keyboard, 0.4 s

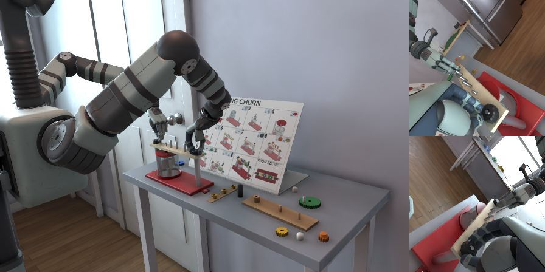R -48 332 997, 0 100 2, -73 -1 69, 18, tips 14 25 104, 20 57 106, 5 55 105, -9 36 47. L -195 329 1159, 0 100 -1, -61 1 79, 0, tips 7 -38 100, 14 -51 106, 5 -38 105, -8 -36 46. Base. Camera 469, -2 27 96, 100 7 0

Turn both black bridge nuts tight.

R> x15 thumb -1 -3 2 index 1 1 1 middle 0 1 1 L> e1 thumb 0 -1 -1 index 0 1 -1
